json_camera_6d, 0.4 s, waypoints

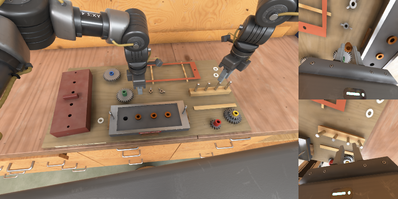R 322 -96 584, 0 55 84, 83 -47 31, 26. L -43 -47 615, 0 54 84, 11 83 -54, 23. Base. Head -9 57. Camera 564, 0 -55 -84
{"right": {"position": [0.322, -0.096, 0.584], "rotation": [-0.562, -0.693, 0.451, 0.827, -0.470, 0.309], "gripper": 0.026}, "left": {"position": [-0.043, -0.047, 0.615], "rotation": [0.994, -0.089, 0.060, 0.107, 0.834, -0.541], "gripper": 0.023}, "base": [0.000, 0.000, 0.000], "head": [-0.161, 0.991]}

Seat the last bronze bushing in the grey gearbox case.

{"right": {"position": [0.321, -0.096, 0.583], "rotation": [-0.562, -0.693, 0.451, 0.827, -0.471, 0.307], "gripper": 0.026}, "left": {"position": [-0.088, 0.024, 0.537], "rotation": [0.994, -0.089, 0.059, 0.107, 0.833, -0.543], "gripper": 0.000}, "base": [0.000, 0.000, 0.000], "head": [-0.160, 0.990]}
